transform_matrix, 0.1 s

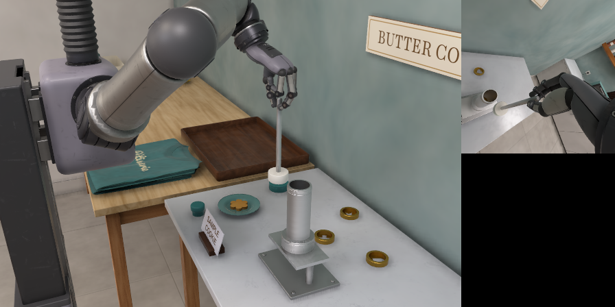R 377 -210 1210, 0 0 -100, 49 -87 0, 5, tips 13 30 104, 20 47 105, 5 48 104, -9 35 51. Base. Camera -6 -982 1488, 31 86 -40, 93 -36 -3
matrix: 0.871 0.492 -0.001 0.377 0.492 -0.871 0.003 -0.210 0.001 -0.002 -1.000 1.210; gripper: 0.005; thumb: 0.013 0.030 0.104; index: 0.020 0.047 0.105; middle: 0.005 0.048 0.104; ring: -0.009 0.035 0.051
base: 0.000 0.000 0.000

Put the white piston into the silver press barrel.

matrix: 0.650 0.760 -0.002 0.411 0.760 -0.650 0.003 -0.203 0.001 -0.003 -1.000 1.215; gripper: 0.000; thumb: 0.014 0.033 0.103; index: 0.019 0.044 0.104; middle: 0.005 0.049 0.104
